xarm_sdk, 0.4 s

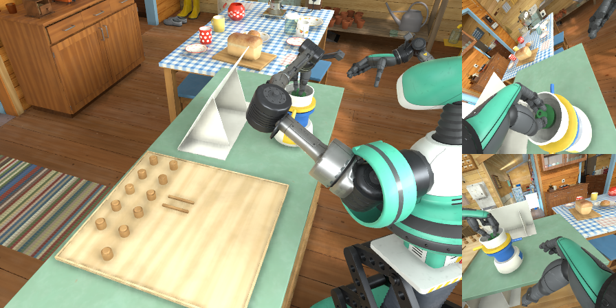R 636 -200 201, -28 71 -65, 92 39 4, 96, tips 15 -12 123, 21 106 124, 4 106 125, -13 107 122, -28 104 102. L 633 77 210, 3 0 -100, -97 24 -3, 9, tips 15 -31 124, 24 -54 125, 6 -56 125, -10 -43 56, -22 -42 51. Base. Camera -385 715 858, 73 -27 -63, -35 -94 0
right.set_servo_cartesian([636.0, -200.2, 201.4, 176.8, -49.4, 115.4])
right.set_gripper_position(850)
right.move_thumb(15.0, -12.0, 123.1)
right.move_index(21.1, 105.7, 124.2)
right.move_middle(4.0, 106.2, 125.3)
right.move_ring(-12.5, 106.7, 121.6)
right.move_little(-28.1, 104.4, 102.2)
left.set_servo_cartesian([633.2, 77.2, 209.5, -178.4, 0.3, -104.1])
left.set_gripper_position(79)
left.move_thumb(15.1, -31.3, 124.3)
left.move_index(24.4, -54.1, 125.1)
left.move_middle(5.8, -56.4, 125.1)
left.move_ring(-10.2, -42.8, 56.0)
left.move_little(-22.0, -41.5, 50.9)
base.move(0.0, 0.0, 0.0)

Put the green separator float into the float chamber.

right.set_servo_cartesian([636.3, -200.1, 201.4, 176.9, -49.4, 115.4])
right.move_thumb(14.9, -11.9, 123.1)
left.set_servo_cartesian([633.4, 77.4, 207.6, -178.5, 0.3, -104.0])
left.set_gripper_position(135)
left.move_thumb(15.0, -28.1, 124.4)
left.move_index(24.4, -58.2, 125.2)
left.move_middle(5.8, -59.7, 125.3)
left.move_ring(-10.6, -42.3, 55.7)
left.move_little(-21.5, -41.5, 50.9)
base.move(0.0, 0.2, 0.0)
